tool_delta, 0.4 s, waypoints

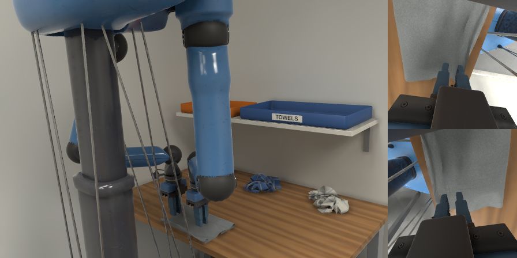R -3 573 1129, 0 100 0, 70 0 71, 16. L -101 574 1226, 0 100 0, -70 0 -72, 16. Camera 623, -1 20 98, 100 5 0

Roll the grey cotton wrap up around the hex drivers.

R506537503500500500500 L505464503500500500500
